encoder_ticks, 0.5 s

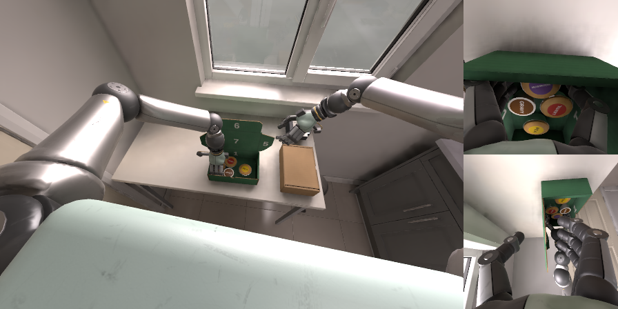R joints 91 39 -109 79 -46 36 -46, 608 -123 228, -6 64 -76, -100 -10 0, 56, tips 0 -38 145, 23 36 147, 0 36 147, -23 36 147. L joints 80 27 -117 90 -59 -9 -23, 491 152 28, -1 0 -100, 100 6 -1, 85, tips 0 53 145, 23 -51 146, 0 -51 147, -23 -50 147. Torso joints 896. Base. Head 11 58. Camera 125 12 759, 52 10 -85, 19 -98 0
3087,2497,813,2947,1525,2456,1523,56,0,-38,145,23,36,147,0,36,147,-23,36,147,2956,2353,717,3077,1381,1942,1785,85,0,53,145,23,-51,146,0,-51,147,-23,-50,147,896,0,0,2048,2170,2703

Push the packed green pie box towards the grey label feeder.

3087,2497,813,2947,1525,2456,1523,56,0,-37,145,23,36,147,0,36,147,-23,35,147,2956,2354,717,3078,1381,1942,1785,72,0,46,145,23,-43,146,0,-43,147,-23,-43,147,896,0,0,2048,2169,2703
